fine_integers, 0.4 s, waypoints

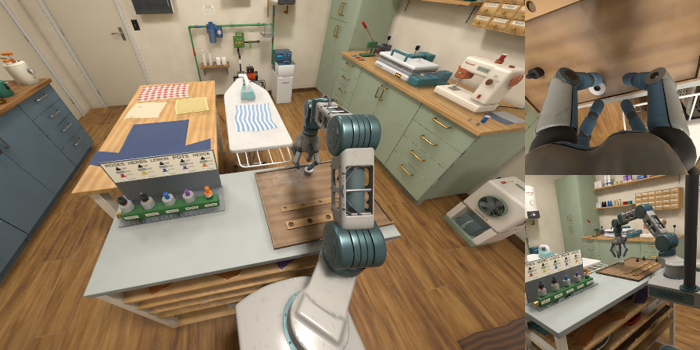R 623 -191 105, 0 1 -100, 87 49 0, 53, tips 0 -36 158, 36 0 158, 0 36 157, -36 0 157. Base. Head -13 46. Camera 19 144 705, 68 -16 -72, -23 -97 0
62308,-19143,10461,-15886,-27063,-77,5319,0,-3624,15769,3602,0,15755,0,3595,15731,-3629,0,15713,0,0,0,-2283,7992

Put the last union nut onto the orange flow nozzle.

63535,-23769,9508,-12477,-28813,-61,5294,0,-3617,15773,3592,0,15761,0,3629,15741,-3703,0,15709,-6,0,2,-2286,7991
